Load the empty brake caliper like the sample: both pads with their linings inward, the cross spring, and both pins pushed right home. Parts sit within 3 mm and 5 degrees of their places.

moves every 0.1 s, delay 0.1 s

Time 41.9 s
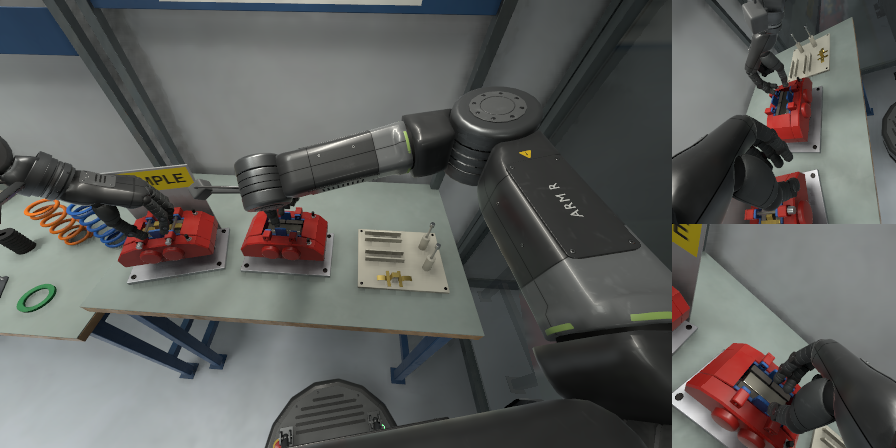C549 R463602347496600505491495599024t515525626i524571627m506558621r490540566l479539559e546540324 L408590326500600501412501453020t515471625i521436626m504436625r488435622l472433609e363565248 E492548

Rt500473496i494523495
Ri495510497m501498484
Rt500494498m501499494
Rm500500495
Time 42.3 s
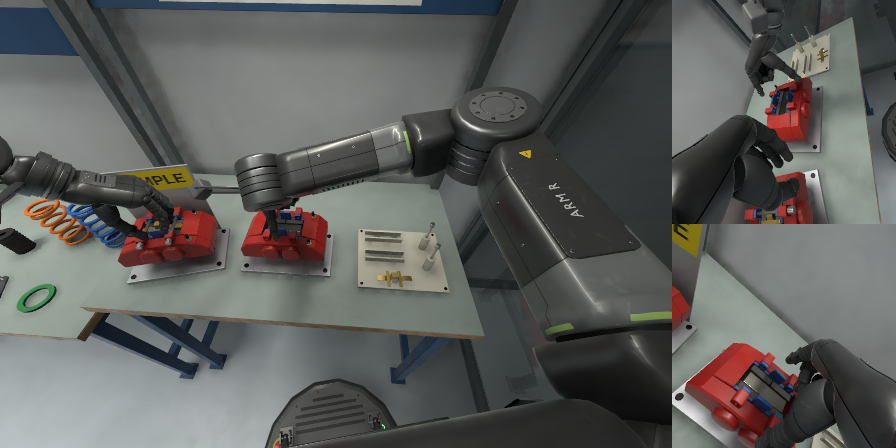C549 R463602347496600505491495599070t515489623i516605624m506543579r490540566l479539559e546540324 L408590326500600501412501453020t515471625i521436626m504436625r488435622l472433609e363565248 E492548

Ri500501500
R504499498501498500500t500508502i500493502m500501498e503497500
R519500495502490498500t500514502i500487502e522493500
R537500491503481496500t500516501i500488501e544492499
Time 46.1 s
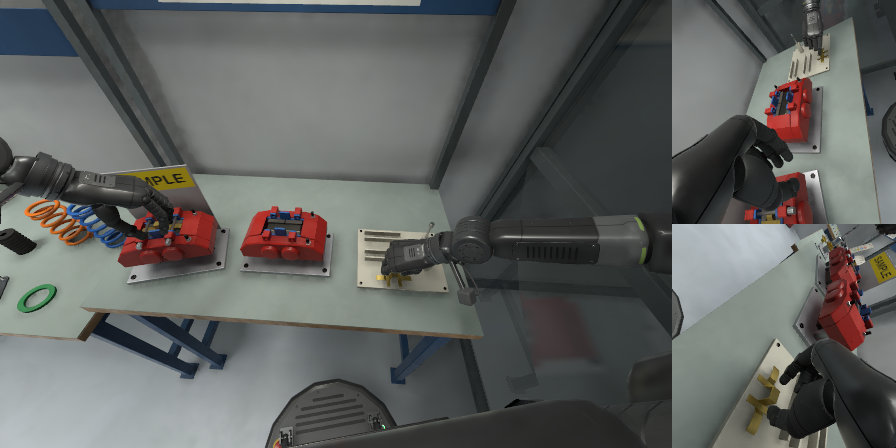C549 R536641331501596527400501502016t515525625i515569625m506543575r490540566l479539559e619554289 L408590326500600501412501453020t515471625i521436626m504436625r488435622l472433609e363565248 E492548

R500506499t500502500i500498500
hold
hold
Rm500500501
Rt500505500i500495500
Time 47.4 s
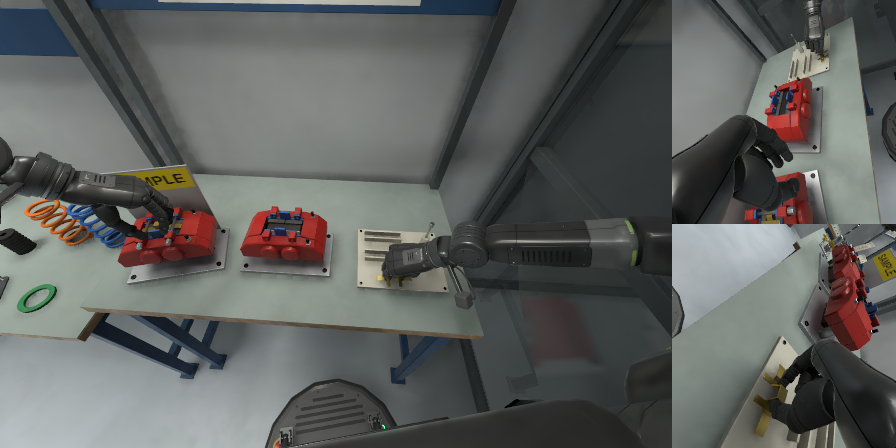C549 R536642331501596527400501502006t515532624i516561625m506544572r490540564l479539557e619555290 L408590326500600501412501453020t515471625i521436626m504436625r488435622l472433609e363565248 E492548

Rm500500497r500500497
Rm500500497l500500498
Rm500500497r500500497l500500498
hold
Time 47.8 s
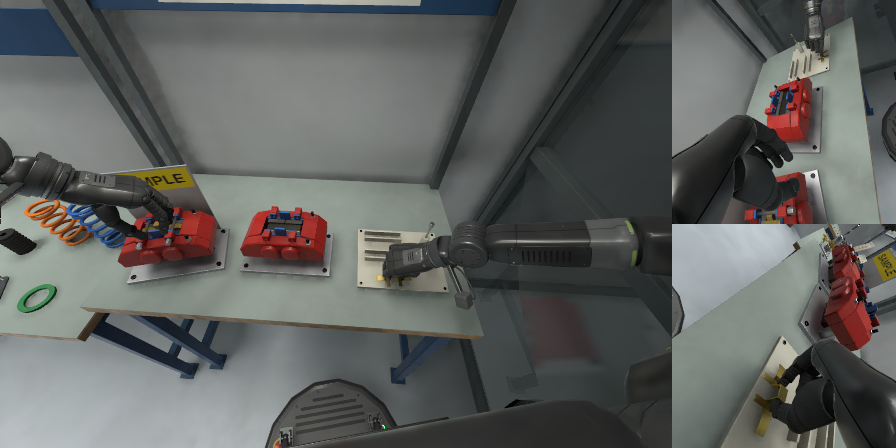C549 R536642331501596527400501502005t515532624i516561626m506544568r490540560l479540554e619555290 L408590326500600501412501453020t515471625i521436626m504436625r488435622l472433609e363565248 E492548

R501498500m500500497r500501497l500501498
R501490500
R500479499m500500497l500501498
R499462499m500501498r499501499
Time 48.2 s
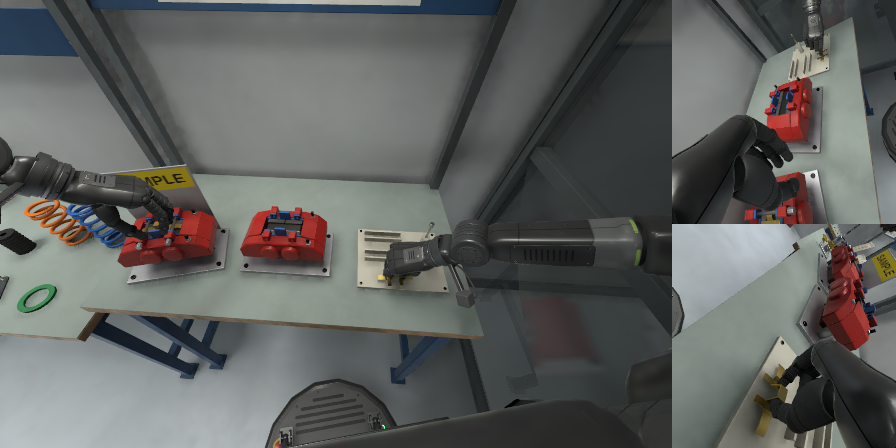C549 R536640331501596527400501503005t515532624i516562626m507544565r490541558l479541552e619555289 L408590326500600501412501453020t515471625i521436626m504436625r488435622l472433609e363565247 E492548

R498450500
R491446503499500500500e503481496
R482450506497500500500t502513496m500501499r500501499l500501499
R471455510495500500500
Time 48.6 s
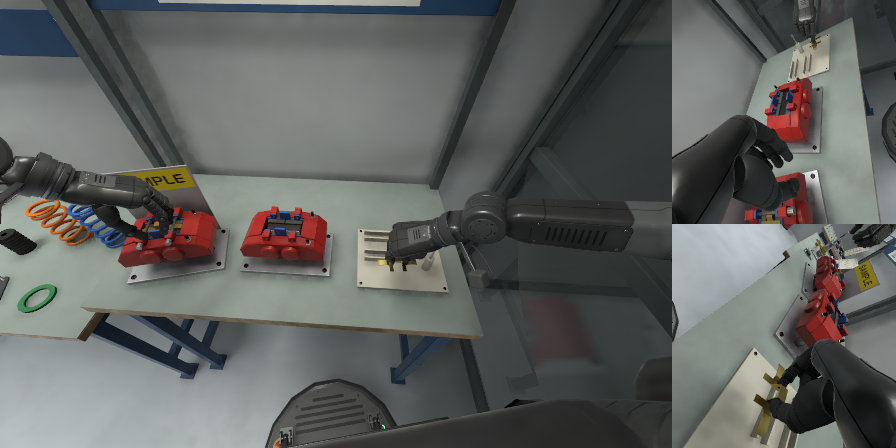C549 R534621332501596527400500503006t515532624i516562626m507545563r490542557l478541551e622550286 L408590326500600501412501453020t515471625i521436626m504436625r488435622l472433609e362565248 E492548

R463460513494501501500
R457465515494501501500
R456471515494501501500e465479535
R455478515494501500500e461483535
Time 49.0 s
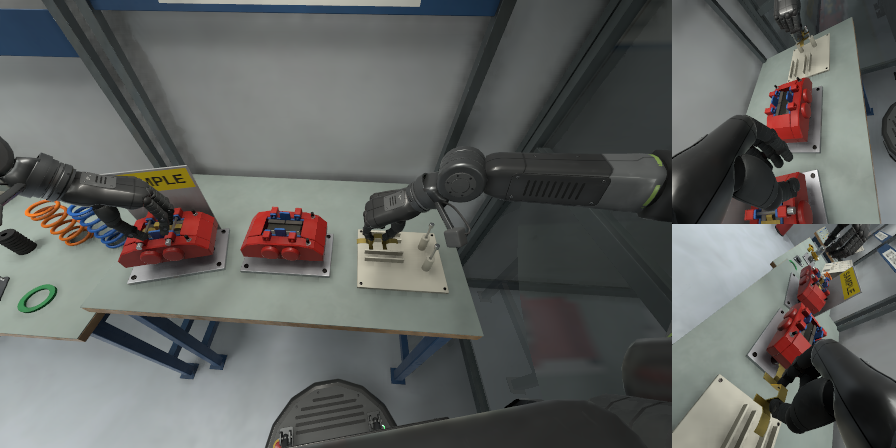C549 R519606337501598519400500503006t515532624i516562626m507546563r490542556l478542550e613542296 L408591326500600500412500453020t515471625i521436626m504436625r488435622l472433609e363565247 E492548

R454484516494502501500e458487533
R452492516494502501500
R451498517494501501500
R451502517494501501500
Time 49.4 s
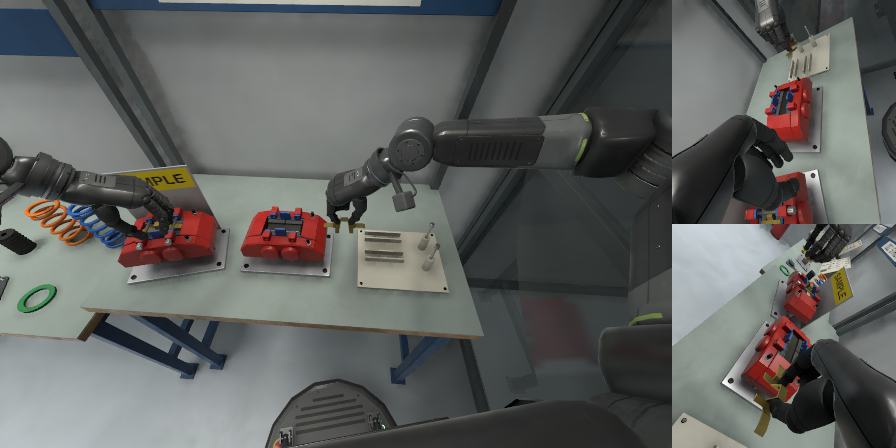C549 R497601344501600508400500506006t515532624i516562626m507546563r490542556l478542550e591537313 L408590326500600501412500453020t515471625i521436626m504436625r488435622l472433609e363565248 E492548

R450502517494502501500
R451502517494502501500e450507520
R451503517494501501500e448509517
R451502517494501502500e448512513
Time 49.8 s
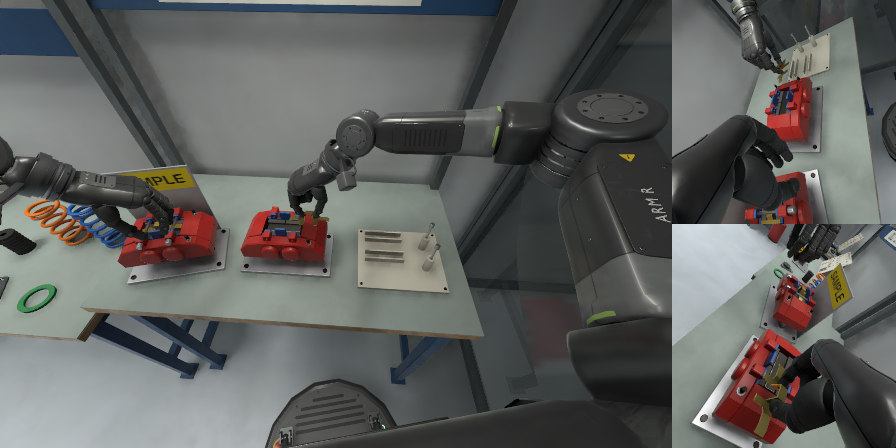C549 R476602351500600499400500508006t515532624i516562626m507546563r490542556l478542550e571540322 L408591326500600501412501453020t515471625i521436626m504436625r488435622l472433609e363565247 E492548

R454503515494501501500
R471501510497501501500
R490500503
hold
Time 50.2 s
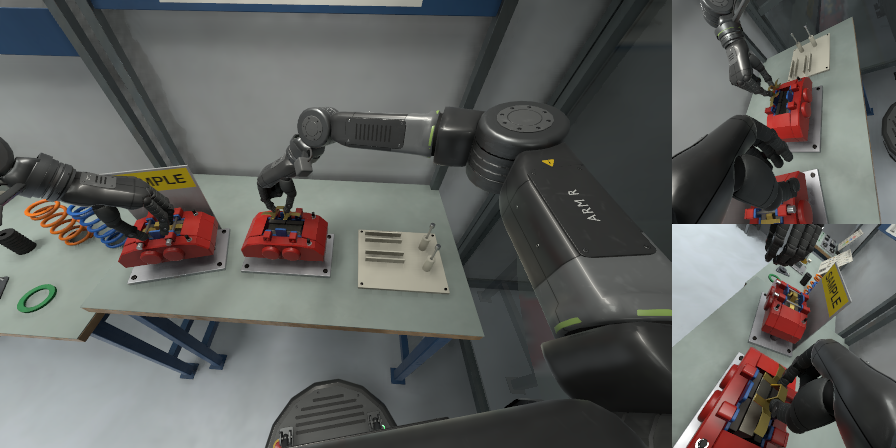C549 R464604355499600493400500509006t515532624i516562626m507546563r490542556l478542550e557545324 L408591326500600500412501453020t515471625i521436626m504436625r488435622l472433609e364565247 E492548

R503498499
hold
R501502500
R502507500500500501500
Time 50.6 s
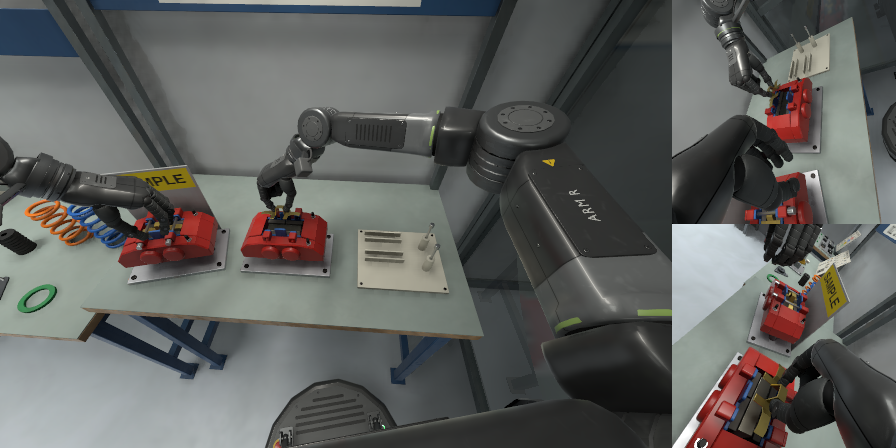C549 R463603355499600493400499509006t515532624i516562626m507546563r490542556l478542550e557545324 L408591326500600501412501453020t515471625i521436626m504436625r488435622l472433609e363565247 E492548

R503510499
R503511499
R502511500
R502512501
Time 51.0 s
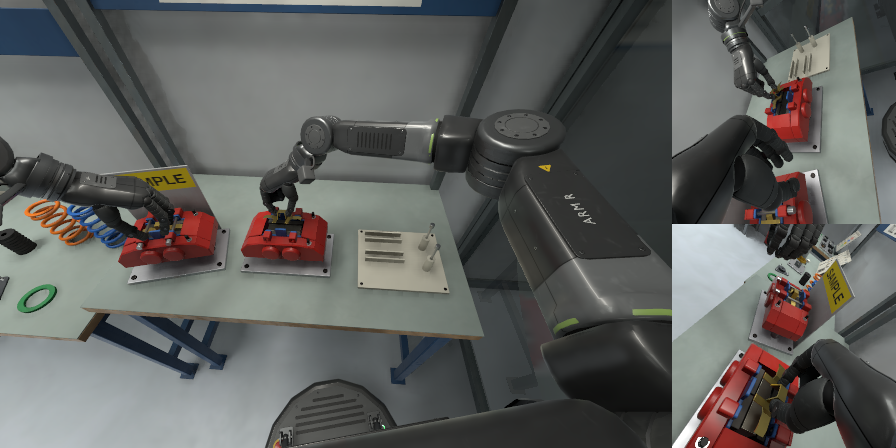C549 R464608356498600493400498509006t515532624i516562626m507546563r490542556l478542550e558547325 L408591326500600500412501453020t515471625i521436626m504436625r488435622l472433609e363565247 E492548

R501511500502500500500
R501508498505500500500
R501505496509500500500e504489499
R501503495513501499500
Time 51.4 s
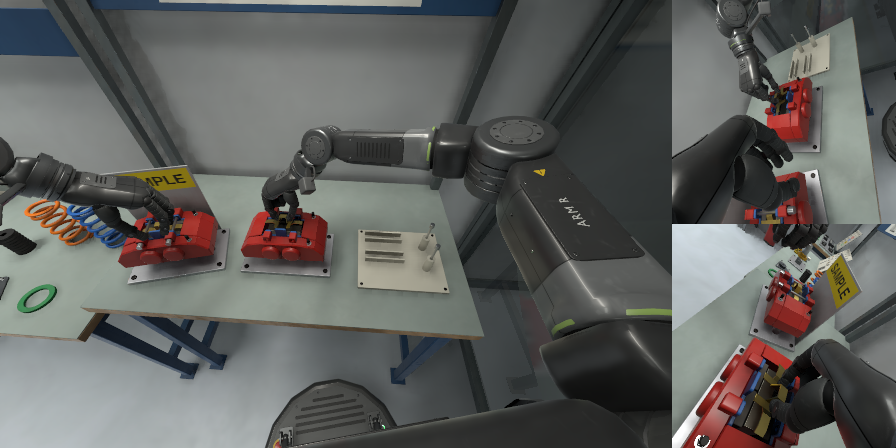C549 R464612356498600497400498509006t515532624i516562626m507546563r490542556l478542550e558549324 L408591326500600500412501453020t515471625i521436626m504436625r488435622l472433609e363565247 E492548

R501502494515500499500
R500502493515500499500
R501503494514500499500
R501504495512500499500
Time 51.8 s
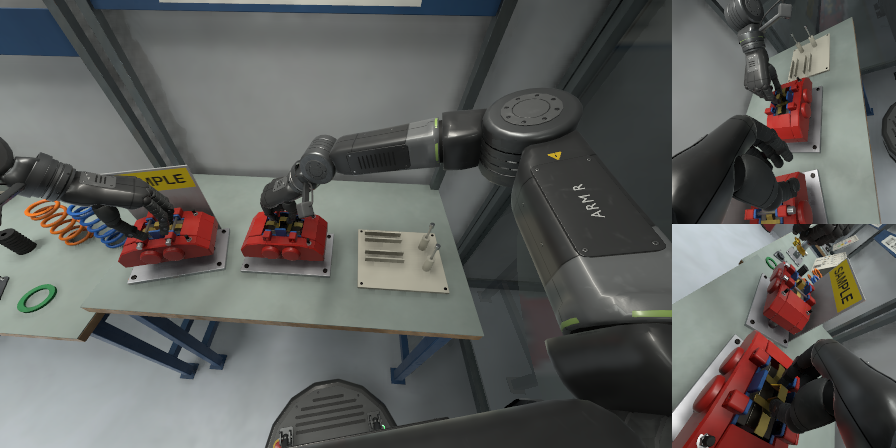C549 R464614355499598518400498509006t515532624i516562626m507546563r490542556l478542550e559541324 L408591326500600501412501453020t515471625i521436626m504436625r488435622l472433609e363565247 E492548

R501503496508500500500
R501501497504500500500
hold
hold
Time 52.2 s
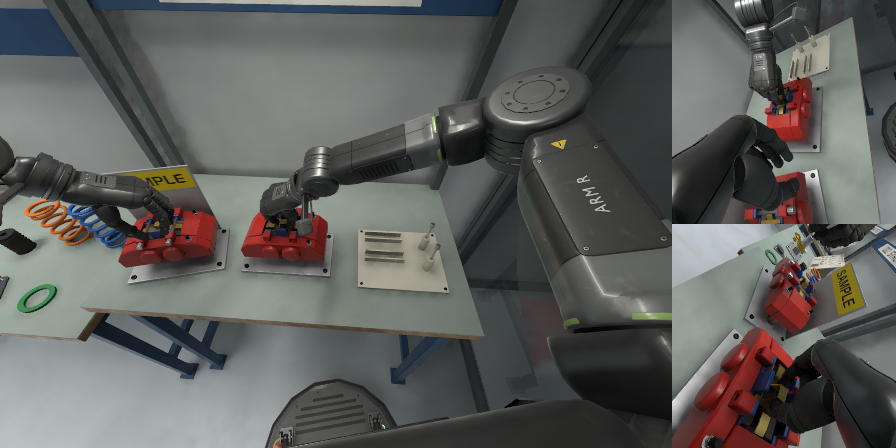C549 R464615354500596527400498509006t515532624i516562626m507546563r490542556l478542550e557535323 L408591326500600500412501453020t515471625i521436626m504436625r488435622l472433609e363565247 E492548

hold
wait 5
Rt501506498i500493498
Rt501500500i500499500
R502498498t500499500i500501500
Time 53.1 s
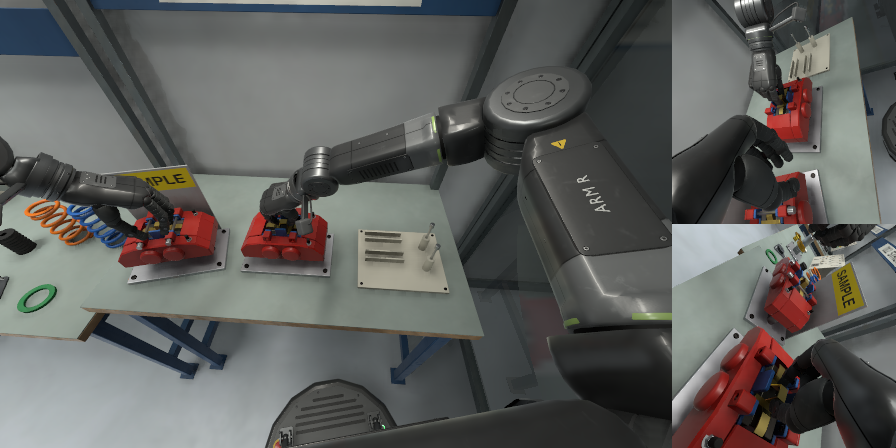C549 R464615354500596527400498509007t515532624i516562626m507546563r490542556l478542550e557535323 L408591326500600501412501453020t515471625i521436626m504436625r488435622l472433609e363565247 E492548

Rt500499500i501502500
Rt499498500i500502500
Rt500497500i500503500
Rt500496500i500504500m500499504r500500503l500498503
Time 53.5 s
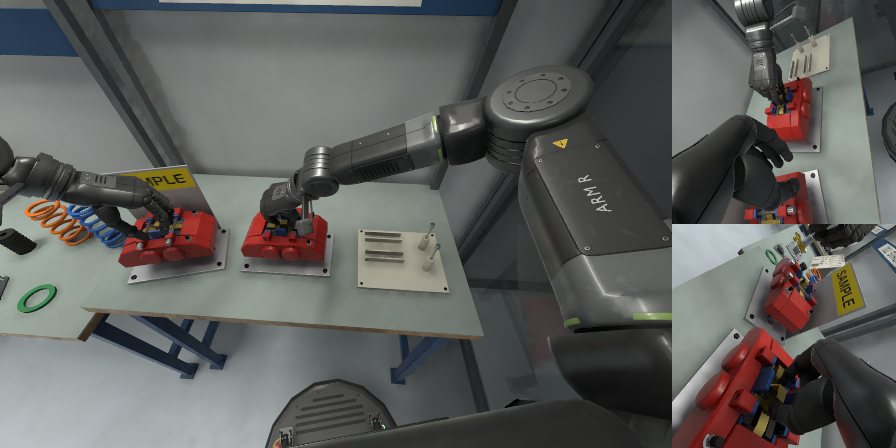C549 R464615354500596527400498509010t515530624i516564626m507546563r490542556l478542550e557535323 L408591326500600501412501453020t515471625i521436626m504436625r488435622l472433609e363565247 E492548

Rt500497500i499503500m500498507r500499504l500499503
Rm500498507r500497505l501498506
Rm500498505r500499506l501499503
Rm500499504l501498503
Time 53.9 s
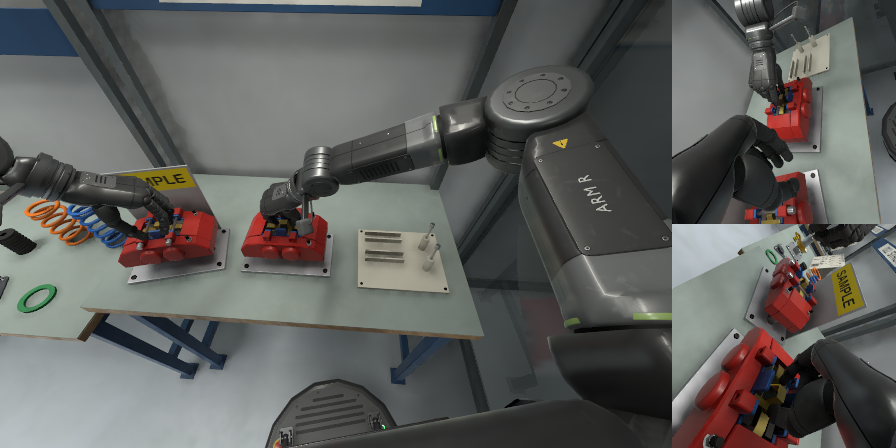C549 R464615354500596527400498509014t515526624i515568626m507543569r490540561l478540555e557535323 L408591326500600501412501453020t515471625i521436626m504436625r488435622l472433609e363565247 E492548

Rm500500502r500501503l501499503
R501491499m500500502r500500502e499495499
R501478500m500501502l500500502e501487497
R501466499r500500501e504481495
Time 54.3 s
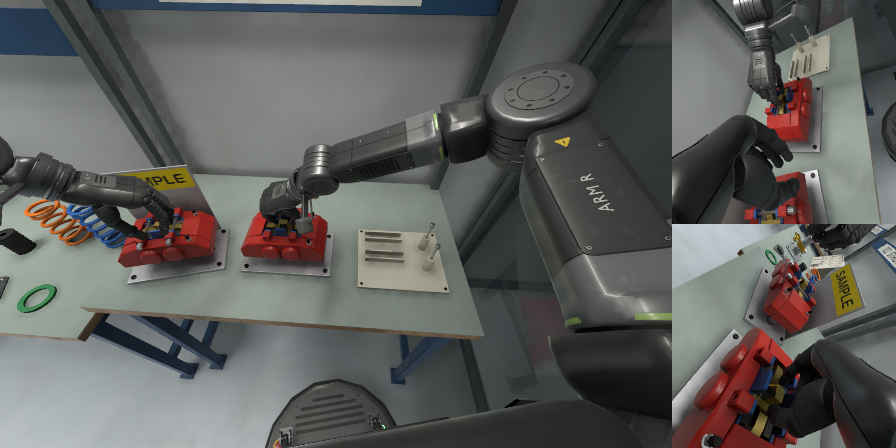C549 R464613354500596527400498509014t515526624i515568626m507542572r490541565l479539558e557534323 L408590326500600500412501453020t515471625i521436626m504436625r488435622l472433609e363565247 E492548

R501462499r500500501l500500501
R502470499
R501484499
R501495499
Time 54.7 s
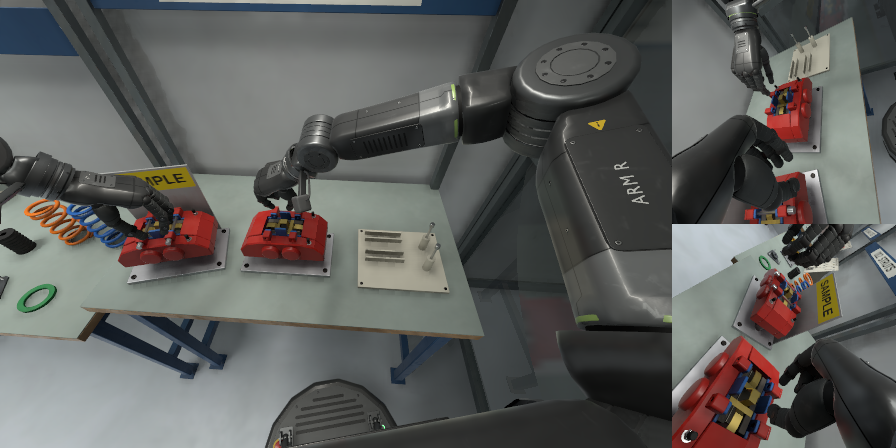C549 R464600354500596527400498509014t515526624i515568626m507543574r490540566l479539559e560527321 L408590326500600501412501453020t515471625i521436626m504436625r488435622l472433609e363565248 E492548

hold
hold
R501510499
R501521499
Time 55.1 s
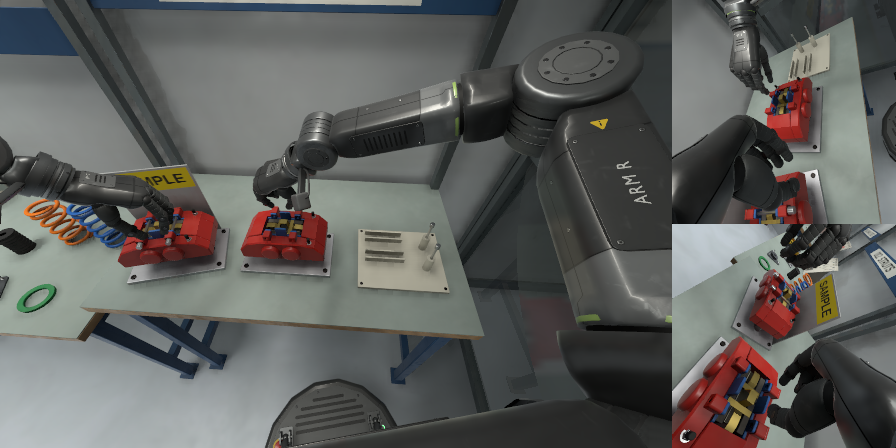C549 R464600354500596527400498509014t515526624i515568626m507543574r490540566l479539559e560527321 L408590326500600500412501453020t515471625i521436626m504436625r488435622l472433609e363565247 E492548

R500527499e493512504
R500525500e493510503
R501522499e493510503
R501518499e495508502
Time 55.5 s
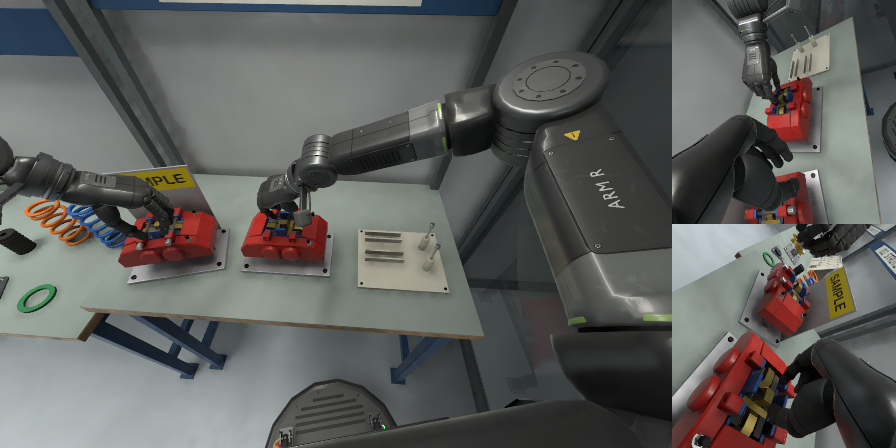C549 R464612354500596527400498509014t515526624i515568626m507543574r490540566l479539559e557533323 L408590326500600500412501453020t515471625i521436626m504436625r488435622l472433609e363565247 E492548

R500510499
R499504499
R498500500
R498500500
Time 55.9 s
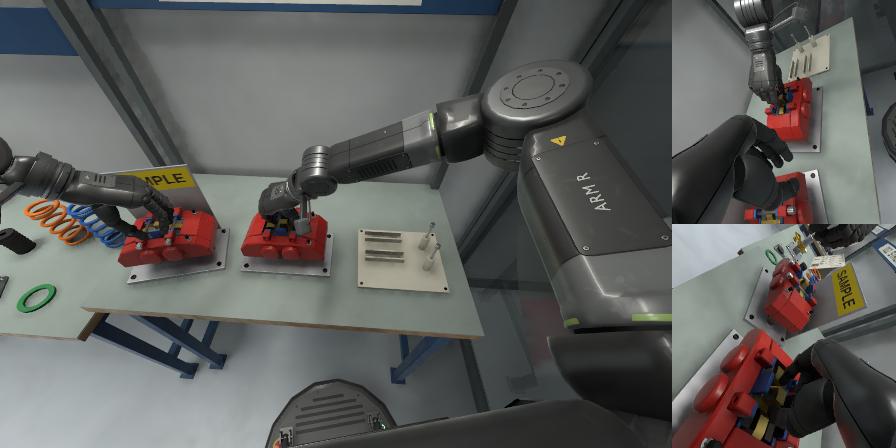C549 R463615354500596527400498509014t515526624i515568626m507543574r490540566l479539559e556534323 L408590326500600501412501453020t515471625i521436626m504436625r488435622l472433609e363565247 E492548

hold
hold
hold
R503497498i500500499
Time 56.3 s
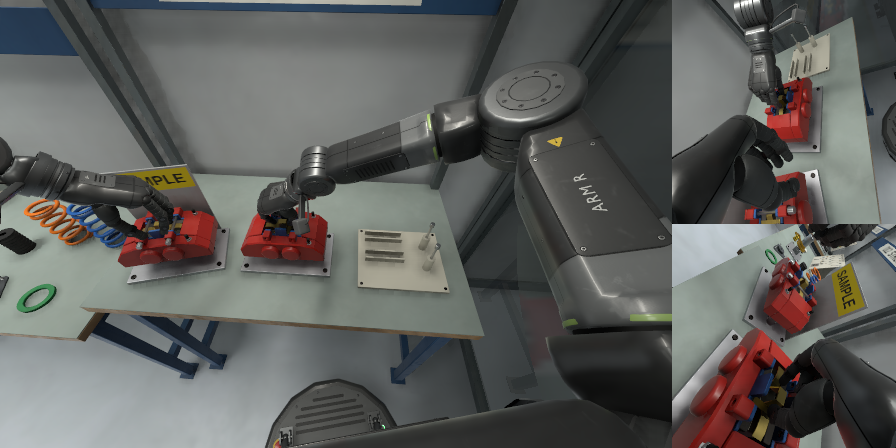C549 R463615354500596527400498509014t515526624i515568626m507543574r490540566l479539559e555534323 L408590326500600501412501453020t515471625i521436626m504436625r488435622l472433609e363565247 E492548

R504494498
R504482499
R503471500
R502463500
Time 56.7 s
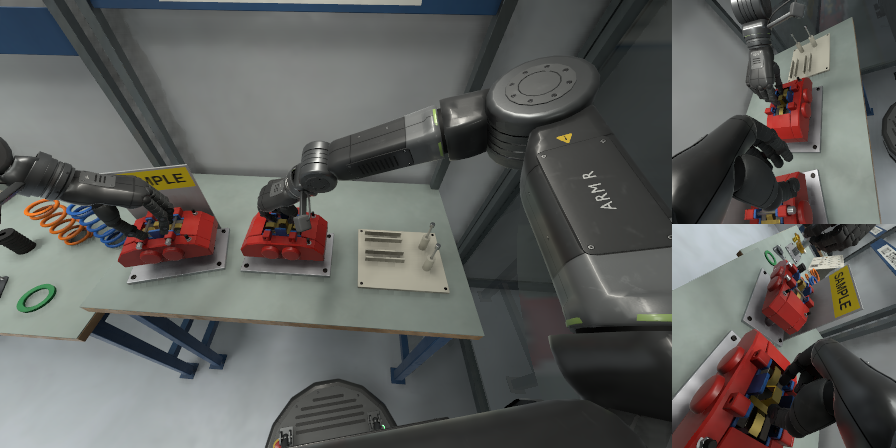C549 R464609354500596527400498509014t515526624i515567625m507543574r490540566l479539559e557531322 L408590326500600500412501453020t515471625i521436626m504436625r488435622l472433609e363565247 E492548

R501466498
R501477498e501489497
hold
hold
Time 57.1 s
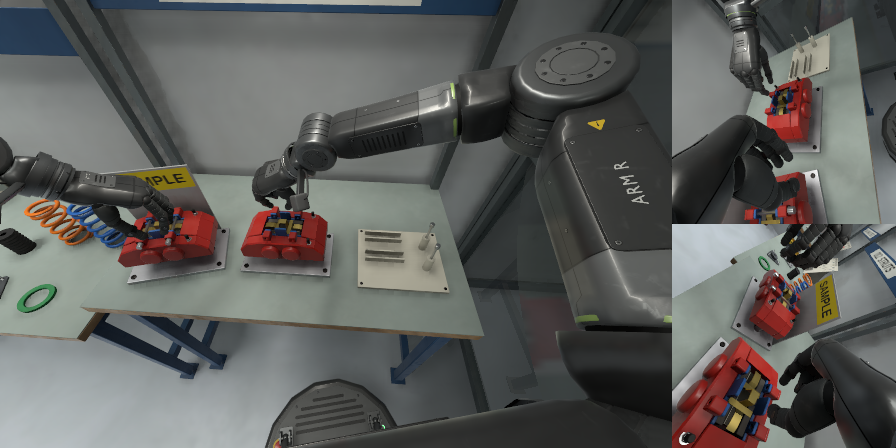C549 R464600354500596527400498509014t515526624i515568625m507543574r490540566l479539559e559528321 L408590326500600501412501453020t515471625i521436626m504436625r488435622l472433609e363565247 E492548

hold
hold
B497503497
B489510488
